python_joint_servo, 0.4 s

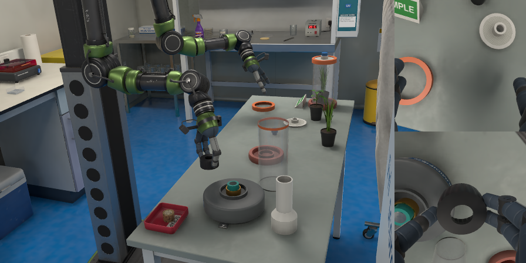R joints 8 -10 101 -28 -62 -133, 441 -319 128, 0 0 -100, -65 76 0, 49, tips 0 -33 144, 12 33 146, -12 34 146. L joints 37 2 87 49 -92 49, 508 396 145, 47 2 -88, 10 -99 2, 126, tips 0 75 145, 12 -74 147, -12 -74 147. Torso joints 813. Camera 777 -1414 695, -29 88 -38, 95 29 -7
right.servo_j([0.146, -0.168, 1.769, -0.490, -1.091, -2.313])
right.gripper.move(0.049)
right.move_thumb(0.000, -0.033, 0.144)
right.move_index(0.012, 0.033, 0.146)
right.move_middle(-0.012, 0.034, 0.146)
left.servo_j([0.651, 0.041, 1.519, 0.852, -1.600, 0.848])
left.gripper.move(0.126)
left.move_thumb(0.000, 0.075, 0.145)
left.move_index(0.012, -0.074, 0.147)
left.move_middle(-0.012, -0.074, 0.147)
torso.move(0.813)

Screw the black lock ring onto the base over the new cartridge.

right.servo_j([0.282, 0.030, 1.561, -0.284, -0.942, -2.690])
right.gripper.move(0.034)
right.move_thumb(0.000, -0.010, 0.138)
right.move_index(0.012, 0.013, 0.142)
right.move_middle(-0.012, 0.014, 0.142)
left.servo_j([0.653, 0.038, 1.523, 0.852, -1.602, 0.847])
